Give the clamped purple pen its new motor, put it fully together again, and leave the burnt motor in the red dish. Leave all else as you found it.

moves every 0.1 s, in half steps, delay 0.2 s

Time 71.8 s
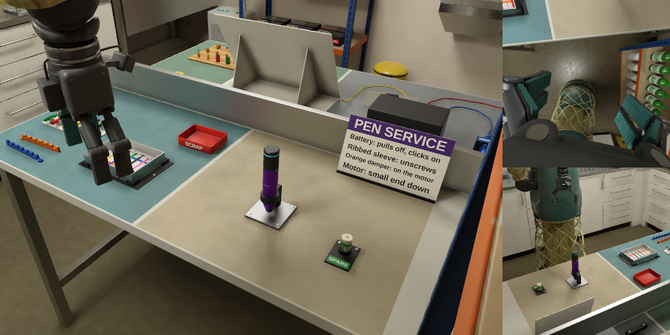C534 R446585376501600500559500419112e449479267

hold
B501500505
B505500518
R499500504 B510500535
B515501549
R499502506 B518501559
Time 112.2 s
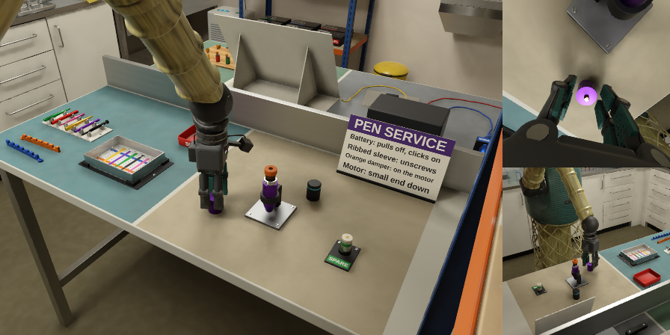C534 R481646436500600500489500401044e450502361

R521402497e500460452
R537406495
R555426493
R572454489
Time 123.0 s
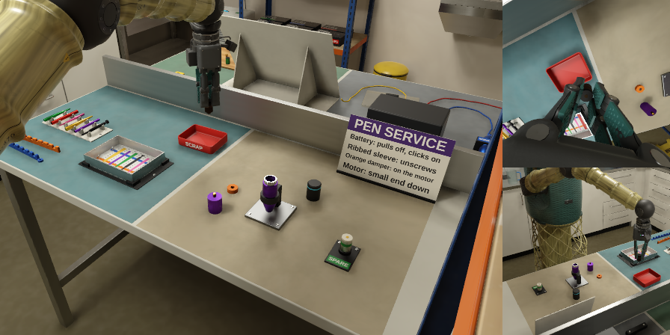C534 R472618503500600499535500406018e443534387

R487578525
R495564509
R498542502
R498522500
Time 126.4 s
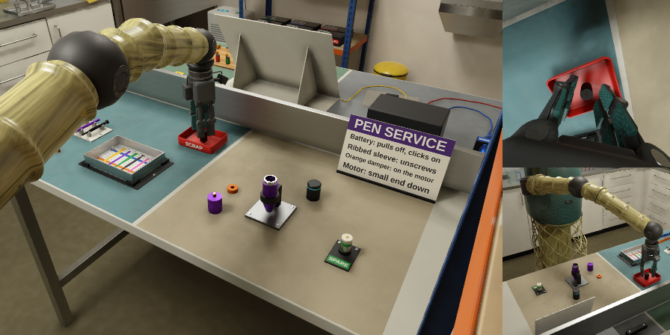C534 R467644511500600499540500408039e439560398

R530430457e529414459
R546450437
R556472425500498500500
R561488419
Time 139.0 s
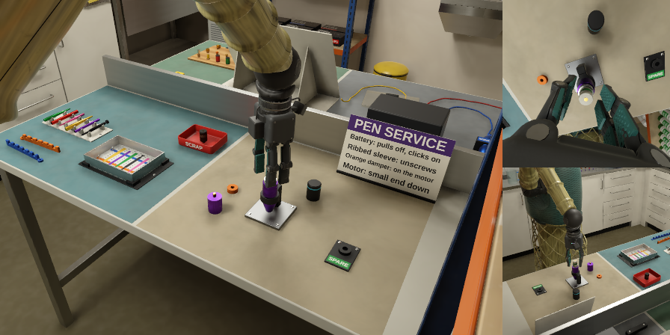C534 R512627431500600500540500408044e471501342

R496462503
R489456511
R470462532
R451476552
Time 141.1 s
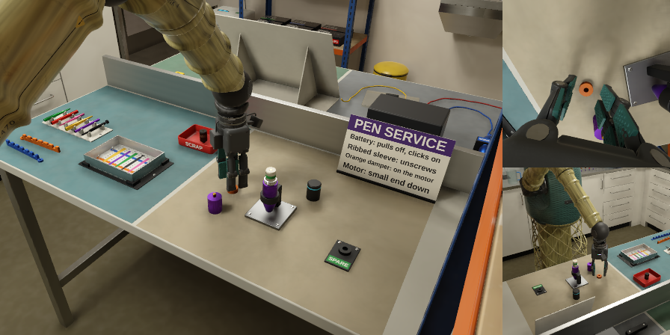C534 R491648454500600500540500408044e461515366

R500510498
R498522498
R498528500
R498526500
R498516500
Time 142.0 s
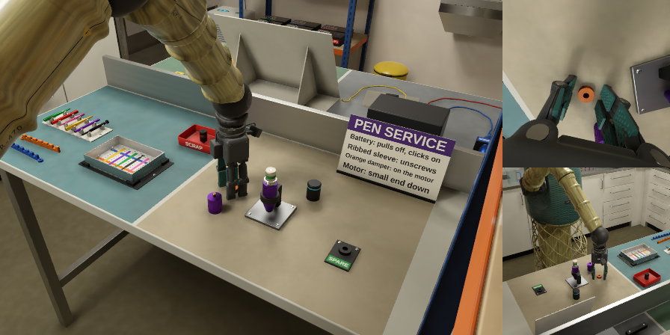C534 R491654454500600500540500408044e461519368

hold
hold
R498498500
R498490500
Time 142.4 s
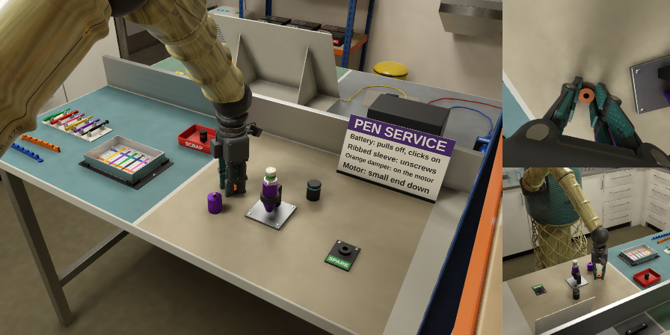C534 R491654454500600500540500408024e461519368

R500478500
R500458500
R500438500e499468476
R502418498
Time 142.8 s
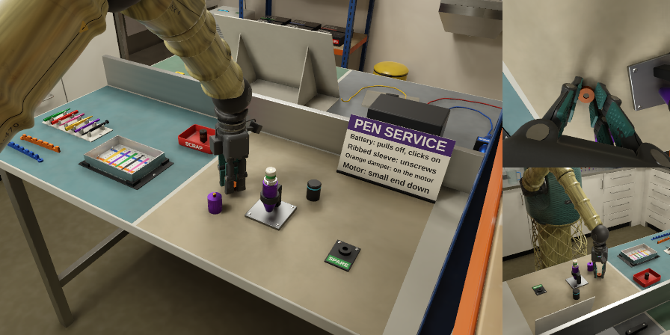C534 R491650454500600500540500408024e461517368

R507408495
R512404487
R521408478
R533426464
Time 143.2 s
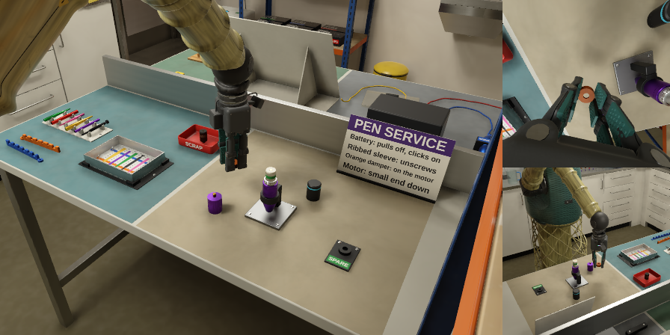C534 R492632453500600500540500408024e459509361

R544448453
R556472443e533480446
R563490435
R558504439
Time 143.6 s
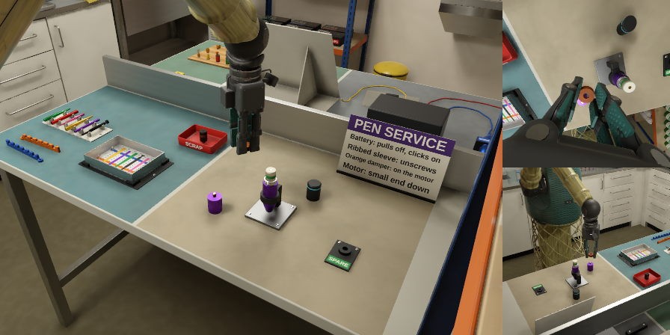C534 R500618445500600500540500408024e461499351

R547508452
R528510469500500500500
R512512483
R505508493
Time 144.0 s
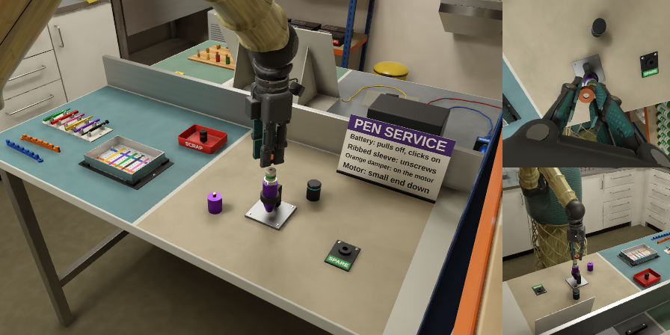C534 R511618433500600500540500408024e468498341

hold
hold
hold
R500502500
R498506500
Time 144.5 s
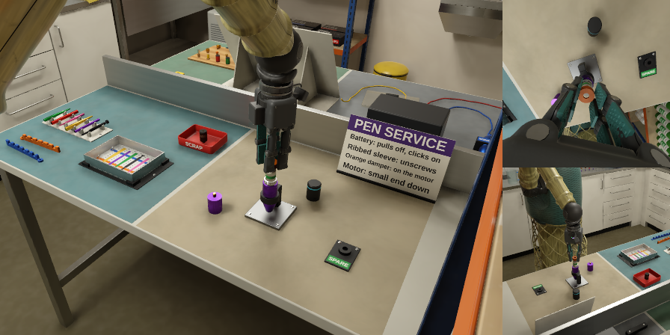C534 R512620431500600500540500408024e470498340

R498508502
R498508502
R498508500
R500510500
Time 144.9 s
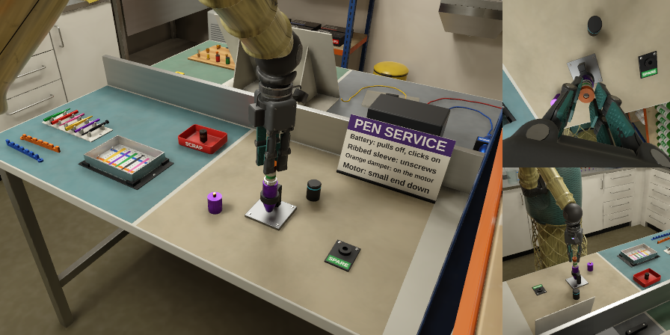C534 R512621431500600500540500408024e470498341

R500508500
R500508500
R498508500
R498510500
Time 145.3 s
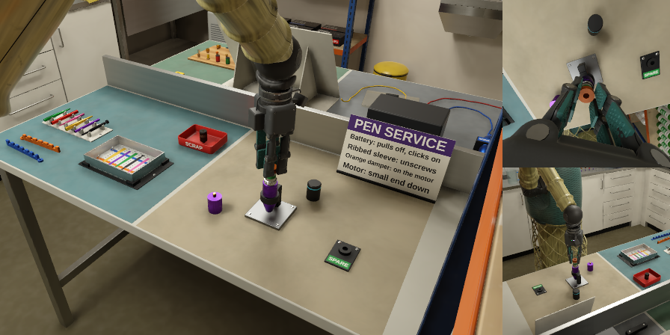C534 R512623431500600500540500408024e470499341

R498508500
R500500500
hold
hold
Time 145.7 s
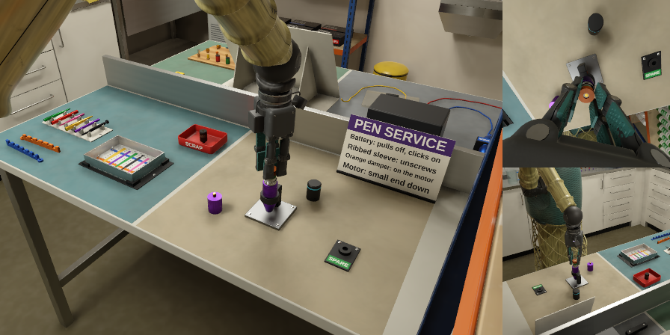C534 R512624431500600500540500408024e470500342

hold
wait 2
R498500500500500500526
hold
hold
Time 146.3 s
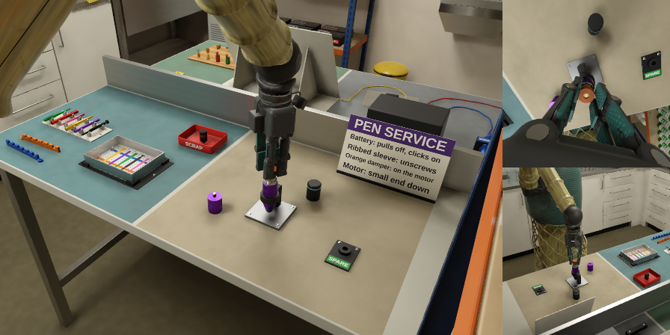C534 R512624431500600500540500408024e470500342

hold
R500496500
R500488500
R496476501
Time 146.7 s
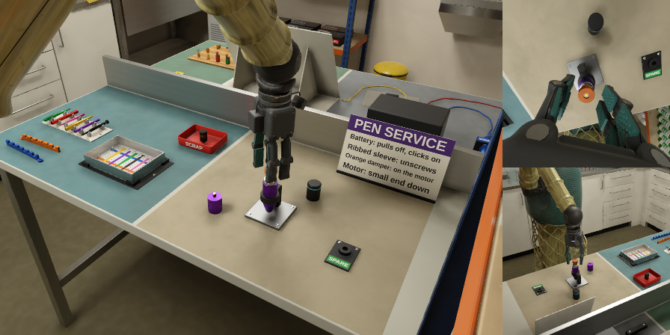C534 R512624431500600500540500408050e470500342

R484468502
R465464506
R438472510
R416486513
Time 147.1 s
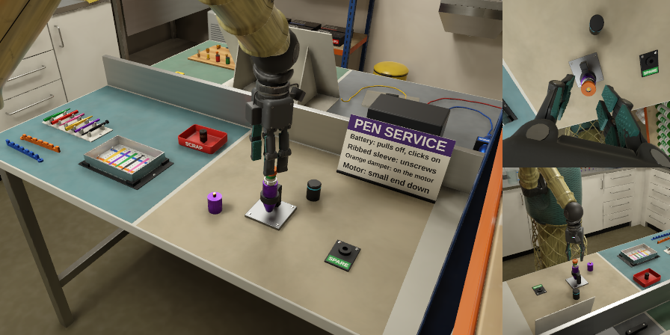C534 R510619431500600500540500408050e468497340

R405504514
R409524515e461490521
R426550511e476506531
R449572508e489520539
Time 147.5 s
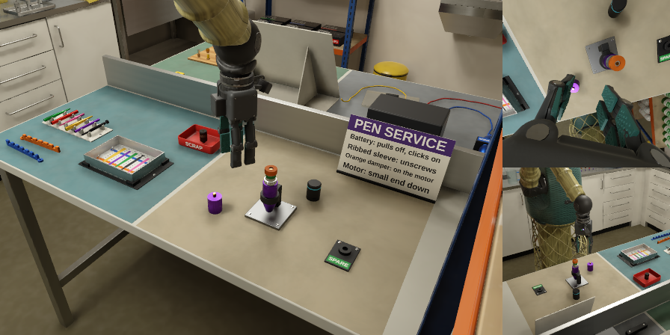C534 R492618434500600500540500408050e458492342

R469578506e499528538
R484570502e506530531
R494550499e507524521
R498530500e506514513
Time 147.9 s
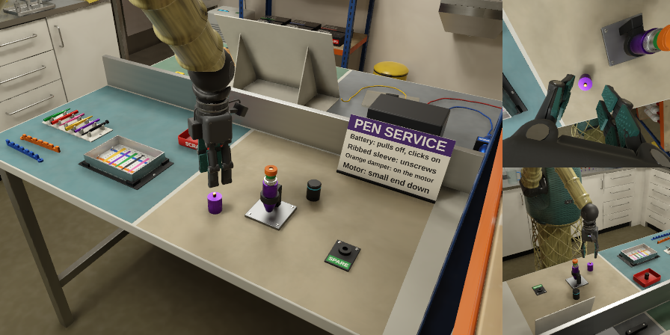C534 R482633436500600500540500408050e455495350

hold
R498502500
hold
hold
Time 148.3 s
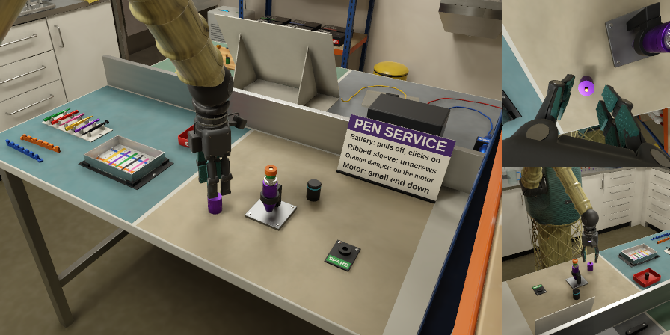C534 R481638436500600500540500408050e456498353

R500502500
R500510500
R498524498
R498542498
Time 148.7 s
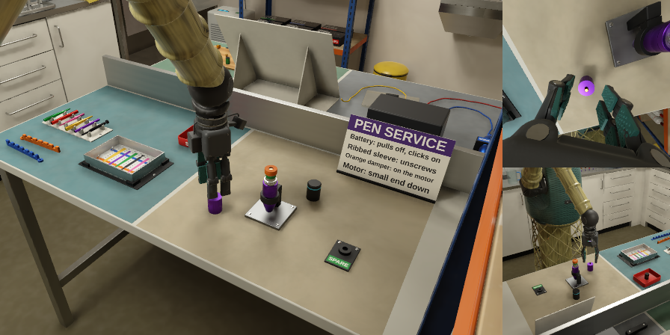C534 R481639436500600500540500408050e456499353

R498554500
R498548500
R500532500
R500514498
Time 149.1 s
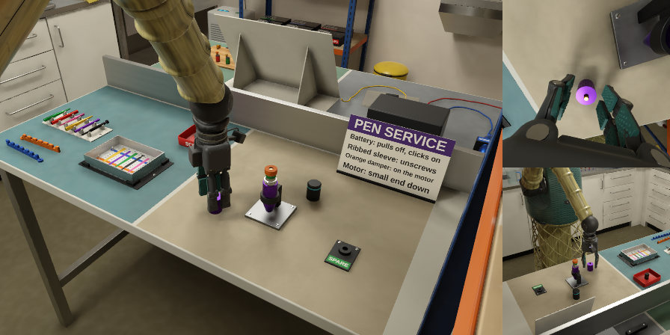C534 R481649436500600500540500408050e457503357

hold
hold
R498498500500500500476
hold
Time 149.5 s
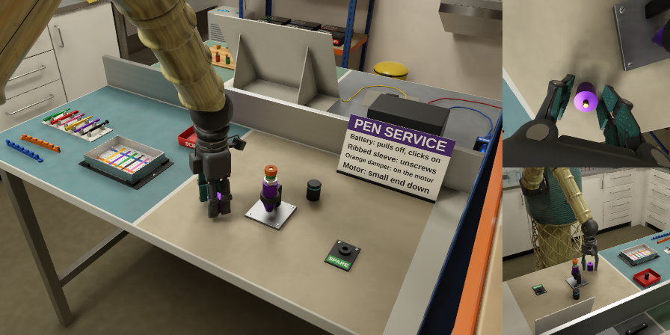C534 R481652436500600500540500408050e458505359

hold
R500500500
hold
R500494500
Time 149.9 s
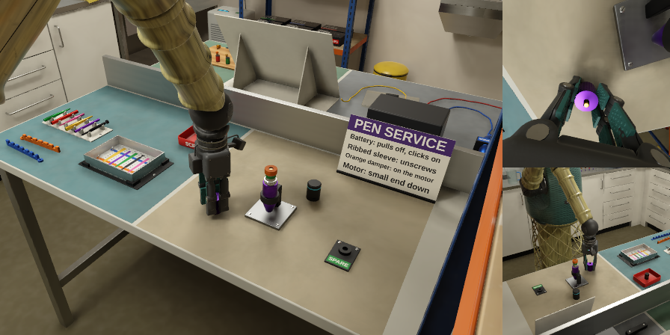C534 R481652436500600500540500408030e457505359

R500488500500500500495
R500476500500492500500
R500466500500480500500
R500454500500456500500
R500444500500432500500e541486449
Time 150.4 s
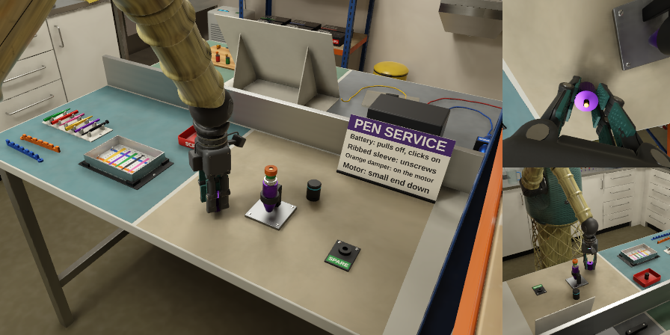C534 R481649436500600500543500410030e457504358

R502434500500414500500
R506428499502402502500
R512426500502398502500
R516430498500398500500
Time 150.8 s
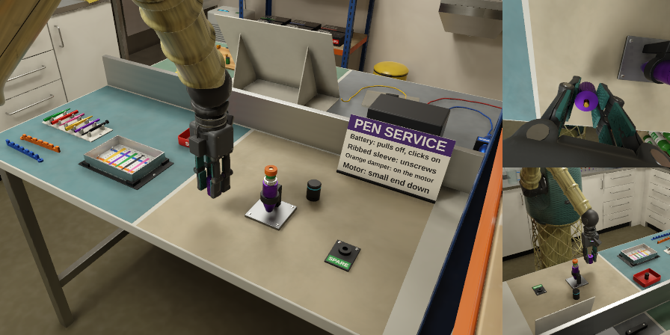C534 R481637436500600500580500440030e465500348

R525436497500398500500e566518440
R533442496500398500500e572528441
R545456494502398502500
R553470493502398502500
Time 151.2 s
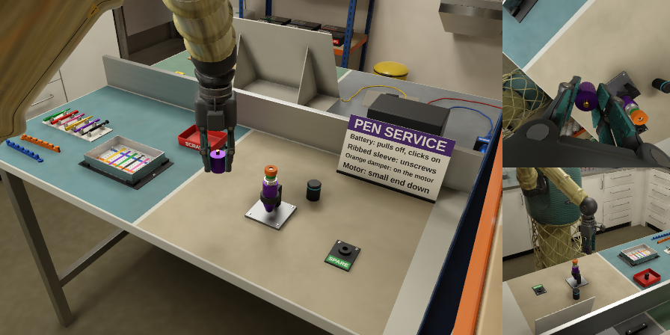C534 R485622435500600500599500514030e479502334

R560484492500400500500
R564494490500402500500
R562502490502410500500e552552470
R558506491502422500500e546548474
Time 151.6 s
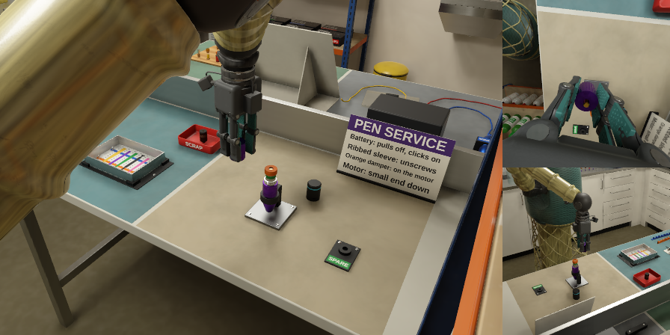C534 R496614433500600500561500579030e493510323

R547508492500444500500e530536484
R535508496500468498500e517522490
R518510498500486498500
R508508499
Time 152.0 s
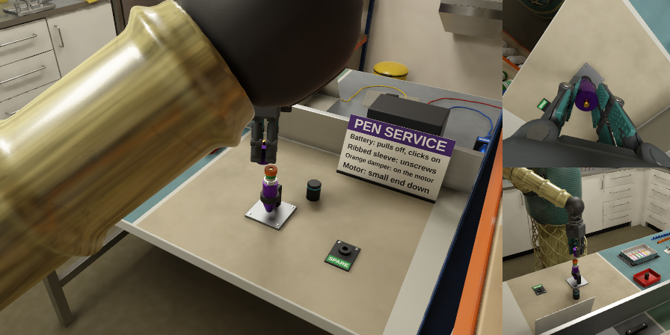C534 R509615431499600500507500600030e503521318

hold
hold
hold
hold
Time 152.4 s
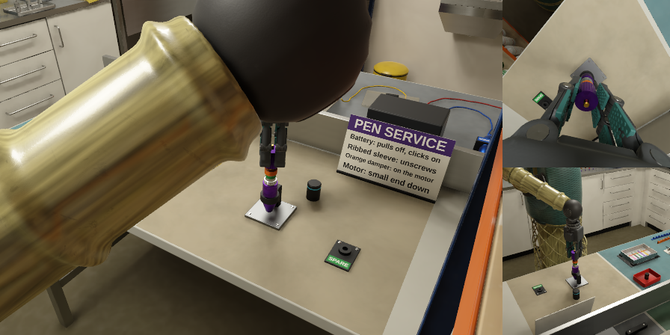C534 R512617431500600500501500600030e505523318

hold
R498500500
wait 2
R498500500
R500504500
R502508500
R500510502
R498510502
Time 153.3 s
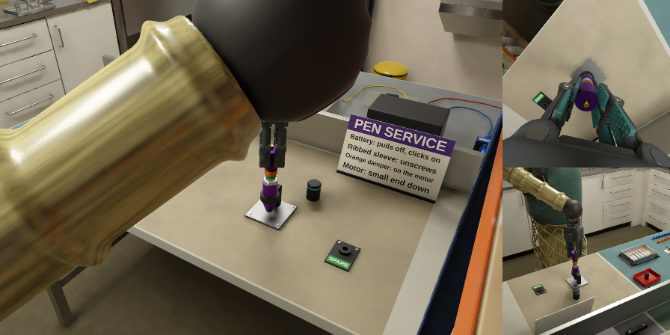C534 R512618431500600500501500600030e505523318

R498510500
R500510500
R500512500
R500512500
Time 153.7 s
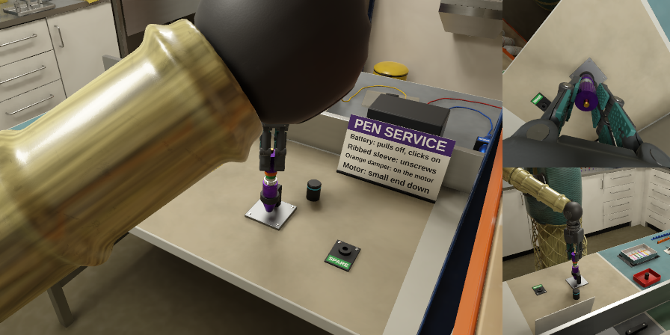C534 R512620431500600500501500600030e505524318

R498510500
R498510500
R498510500
R500510500
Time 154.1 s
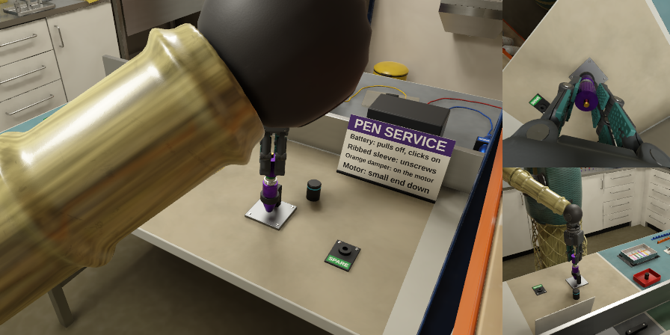C534 R512623431500600500501500600030e505524319

R500510500
R498510500
R498510500
R498510500
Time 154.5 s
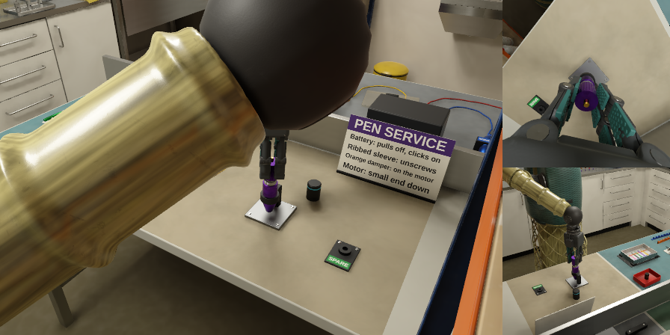C534 R512625431500600500501500600030e505525320

R498510500
R498510500
R498498500
hold
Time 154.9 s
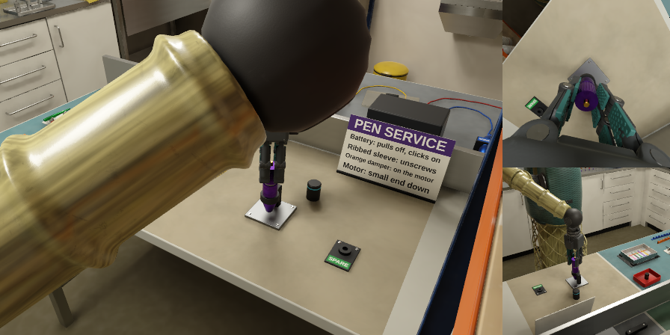C534 R512628431500600500501500600030e506526320

hold
hold
hold
hold
R498498500500510500500
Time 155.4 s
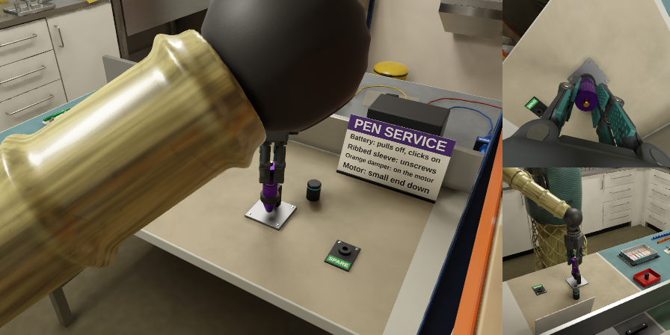C534 R512628431500600500501500600030e505526320

R498498500500526500500
R496498499500558500500
R496498499498592500500e476470515
R496498501498606500500
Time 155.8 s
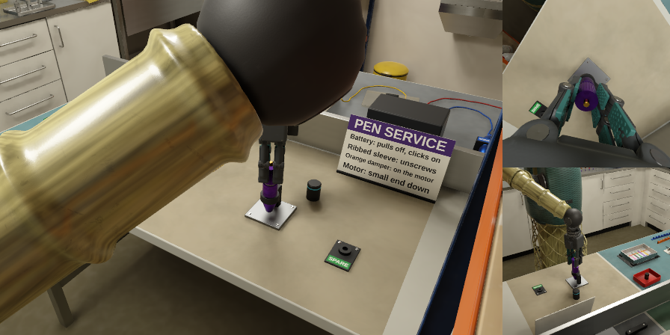C534 R512628431500600500516500599030e505525320

R496498501498608500500
R498498502498608500500
R498498502498610500500e458464527
R498498502498610500500
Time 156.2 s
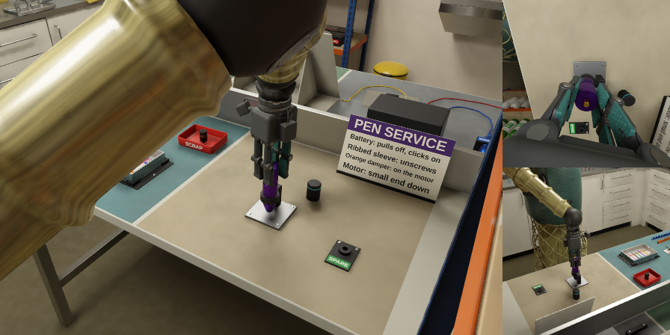C534 R512627431500600500582500557030e498517324

R498498502498608500500
R498498504498608500500
R498498504498608500500e449470536
R499498504500608500500
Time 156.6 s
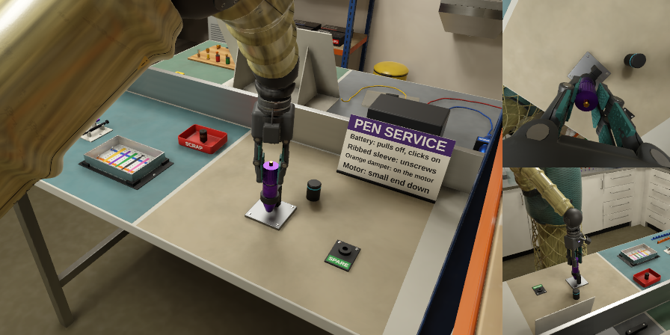C534 R512627431500600500597500477030e488509331

R500498502500610500500
R500498502498610498500
R500498502498608498500e438480544
R500500502498608500500
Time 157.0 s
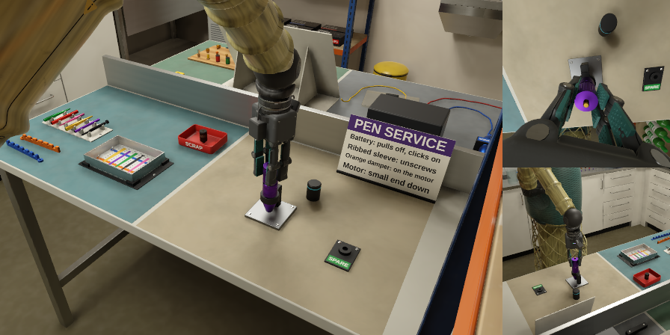C534 R512627431499600500548501413030e476503339

R500500502498608500500
R500500502496610498500
R500500502496610498500e433498552
R500500502496608499500
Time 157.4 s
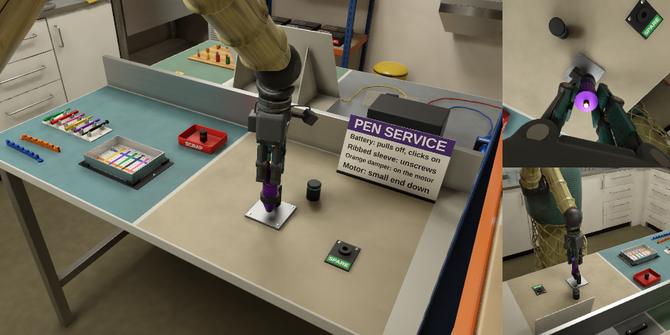C534 R512627431499600501468501405030e463499348

R500500500498608500500
R500500500496608499500
R500500500496608499500
R498500500496608499500e439520549
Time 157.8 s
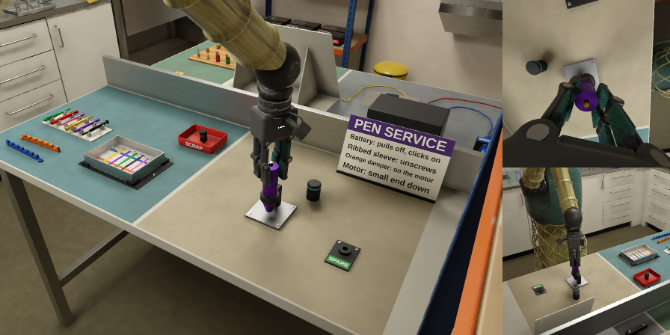C534 R512627431500600501413500452030e448499359

R498500500496600499500
R498500500498564500500
hold
hold
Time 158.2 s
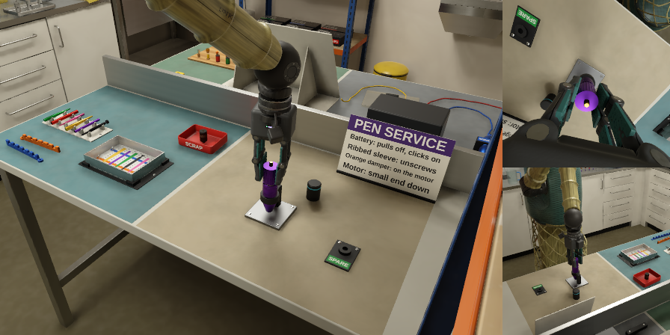C534 R512627431500600500406500535030e435502369

hold
R498500500500490500510
R498500500500474500508
R498500500500440500500
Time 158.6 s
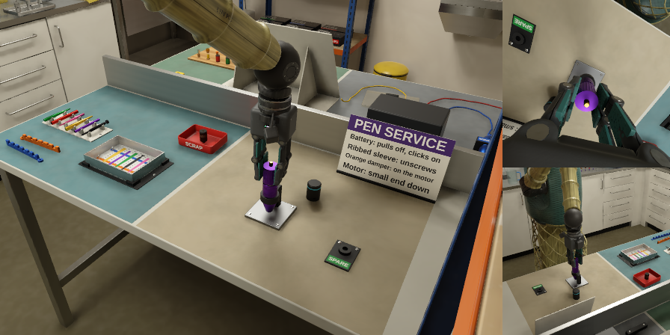C534 R512627431500600500408500538030e433503370

R500500498500408502500
R500500498502396502500
R500498500502394500500e565484450
R500498500502394500500
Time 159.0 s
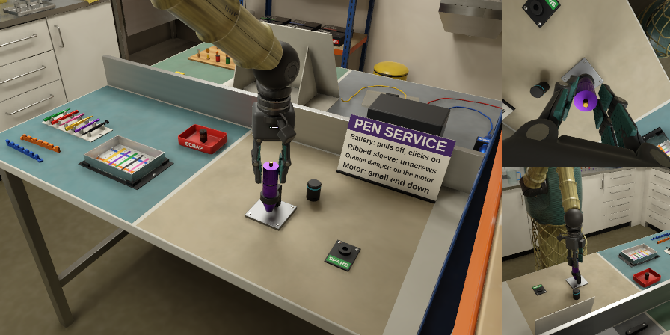C534 R512627431500600500401500486038e440501365

R498498500502392500500
R500500500502392500500
R500500500502392500500
R500500500500394502500e567508452
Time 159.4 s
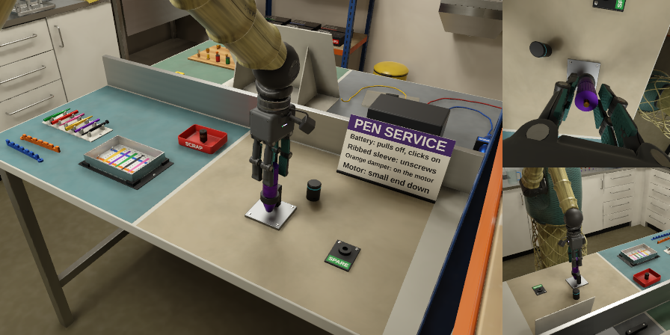C534 R512627431500600500443500418038e453498355

R498498500500394502500
R500500500502394500500
R500500500502394500500
R498498500502394500500e564524456
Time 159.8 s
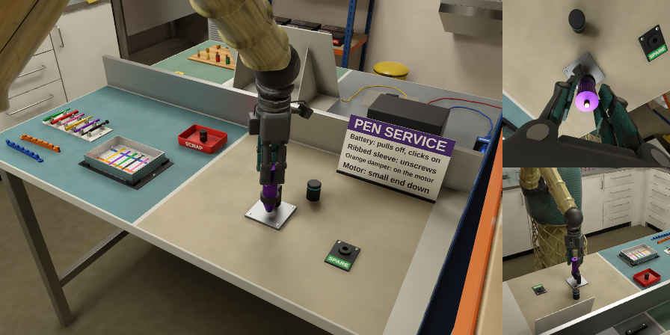C534 R512627431500600500522500402038e468500345

R500498500502394500500
R500500498500394500500
R498502500500392500500e557536463
R498500502502392502500
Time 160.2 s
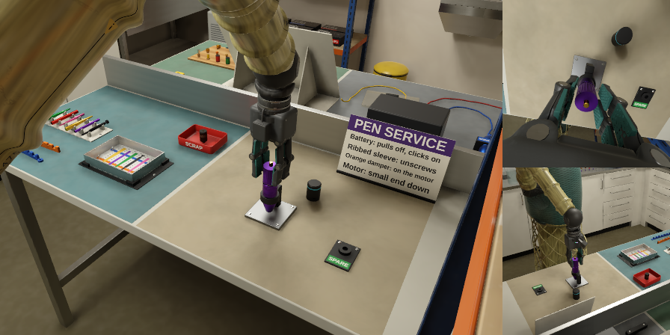C534 R512627431500600500586500449038e481505336

R500500500502394502500
R500500498500394500500
R498500500500394500500e542538473
R498500502502394500500
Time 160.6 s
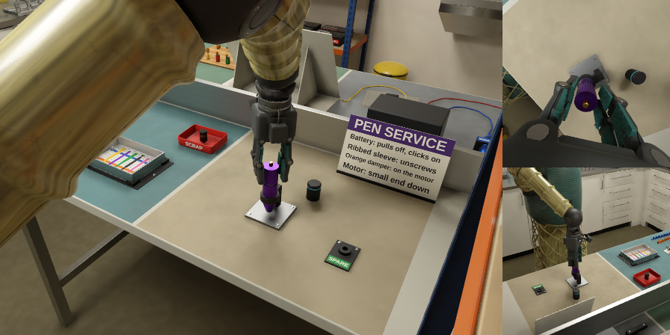C534 R512628431500600500596500529038e493512328

R500502498502394500500
R500500498502392500500e535538478
R498500500500400500500
R498500502500440500500
